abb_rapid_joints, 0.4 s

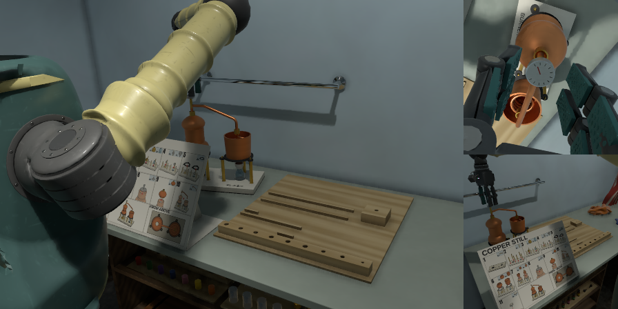R joints 117 -3 68 63 -56 -84 -50, 814 230 1119, 0 -1 -100, 95 32 0, 50. Torso joints 619. Camera -267 -781 1397, 74 58 -34, 60 -80 -6
MoveAbsJ [116.6,-2.7,68.0,63.3,-56.0,-83.8,-49.9], vmax, fine, tool0;
g_MoveTo 49.9;
Set_torso [618.8];

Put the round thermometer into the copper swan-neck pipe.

MoveAbsJ [118.1,1.6,68.7,63.7,-56.1,-86.6,-53.2], vmax, fine, tool0;
g_MoveTo 77.9;
